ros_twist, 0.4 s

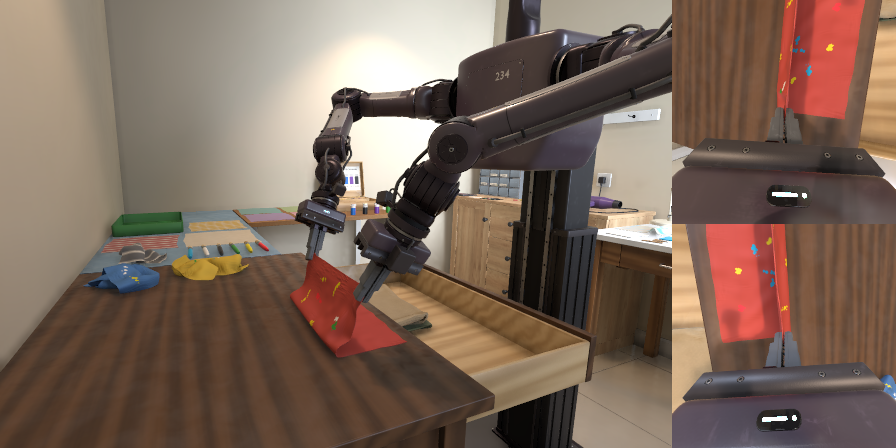R 519 -129 228, 36 34 -87, 92 -1 38, 2. L 522 135 228, 36 -35 -87, -92 1 -39, 2. Base. Camera 801 671 451, -39 -91 -17, -92 39 0

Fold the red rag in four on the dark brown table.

right_twist: {linear: {x: -0.054, y: 0.002, z: -0.042}, angular: {x: 0.00, y: -0.24, z: 0.00}}
right_gripper: {position: 0.000}
left_twist: {linear: {x: -0.056, y: 0.002, z: -0.044}, angular: {x: 0.01, y: -0.23, z: 0.00}}
left_gripper: {position: 0.000}
cmd_vel: {linear: {x: 0.000, y: 0.000}, angular: {z: 0.000}}
